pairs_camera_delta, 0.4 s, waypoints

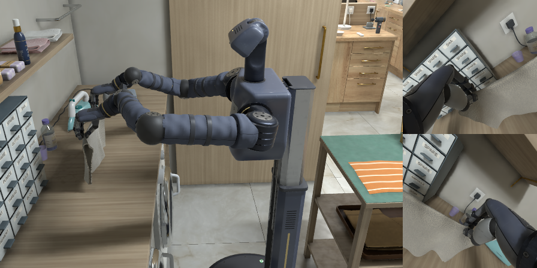R -453 -105 1626, -37 84 41, -93 -31 -21, 0, tips 14 32 123, 21 46 124, 5 46 125, -12 47 122, -28 49 109. L -443 1 1419, -37 84 41, 93 31 20, 0, tips 18 -32 123, 22 -48 125, 5 -45 124, -12 -47 121, -27 -49 109. Base. Camera 1774, -1 -89 -45

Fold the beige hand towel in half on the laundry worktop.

R: position x=+0 y=+0 z=+0 grip=+1 thumb thumb_x=+6 thumb_y=+37 thumb_z=-19 index index_x=-3 index_y=-20 index_z=-11 middle middle_x=+0 middle_y=-11 middle_z=-6 ring ring_x=+0 ring_y=+1 ring_z=+0 little little_x=+0 little_y=+1 little_z=+0 | L: position x=+0 y=+0 z=+0 thumb thumb_x=+2 thumb_y=-38 thumb_z=-19 index index_x=-3 index_y=+22 index_z=-12 middle middle_x=+0 middle_y=+9 middle_z=-5 ring ring_x=+0 ring_y=+0 ring_z=+0 little little_x=+0 little_y=+0 little_z=+0 | base forward=+0 left=+0 turn_left=+0.0
